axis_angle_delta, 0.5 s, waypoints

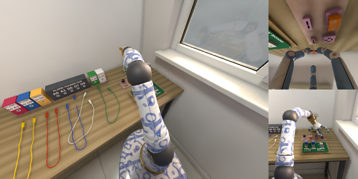R 611 -135 928, 8 -57 -82, 90 -30 30, 48, tips 0 -16 147, 15 11 149, -52 30 146. Camera 17 129 1398, 66 -19 -73, -27 -96 0

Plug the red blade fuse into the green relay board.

position: 0.2 0.2 -0.1; rotation: 0.39 -0.22 -0.89 14.5; gripper: 3.3; thumb: 0.0 0.4 -0.2; index: -0.4 -0.5 -0.2; middle: 0.0 0.0 0.0
